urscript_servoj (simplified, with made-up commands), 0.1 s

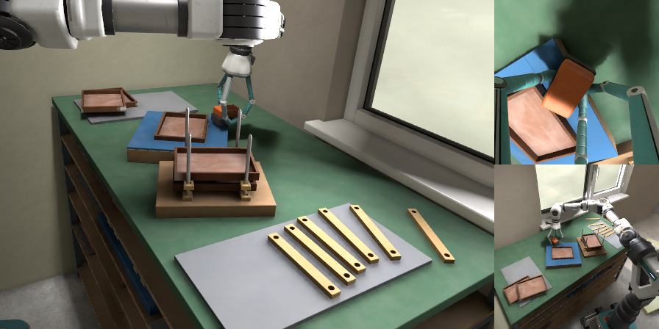R joints 50 94 -55 76 -79 79 -43, 421 -638 859, 6 9 -99, -91 -41 -9, 36, tips 0 -42 199, 5 15 194, -4 15 194. Torso joints 299. Base. Camera -731 -480 1290, 88 -17 -44, -15 -98 8
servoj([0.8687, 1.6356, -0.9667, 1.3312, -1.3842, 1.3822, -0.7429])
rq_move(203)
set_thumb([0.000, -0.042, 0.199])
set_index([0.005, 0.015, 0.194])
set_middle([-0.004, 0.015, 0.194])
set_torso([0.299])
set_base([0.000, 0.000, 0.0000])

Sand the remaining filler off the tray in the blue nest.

servoj([0.8960, 1.5723, -0.9292, 1.3005, -1.4381, 1.4345, -0.7149])
rq_move(224)
set_thumb([0.000, -0.008, 0.190])
set_index([-0.009, -0.005, 0.186])
set_middle([0.009, -0.005, 0.185])
set_base([0.000, 0.000, -0.0004])
